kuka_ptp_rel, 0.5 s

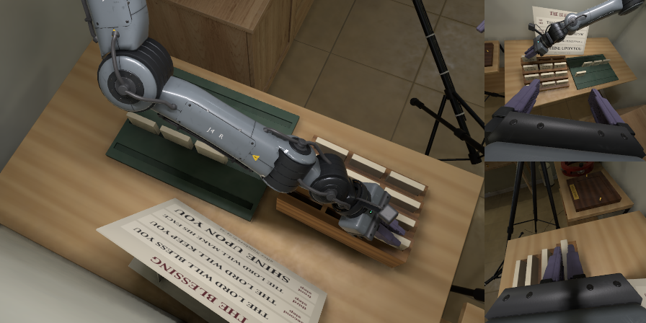R joints 24 25 -46 66 -8 -20 -139, 637 -169 156, 72 27 -64, 34 -94 0, 13. L joints 60 57 -72 108 -52 20 -131, 438 115 407, -5 -78 -63, -100 2 5, 94. Torso joints 757. Base. Camera 587 -453 998, -30 19 -94, 66 75 -6

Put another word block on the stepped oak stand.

R: PTP_REL {A1 0.06, A2 -0.23, A3 -0.14, A4 -0.66, A5 0.20, A6 0.48, A7 -0.13}
R: GRIP(31.7)
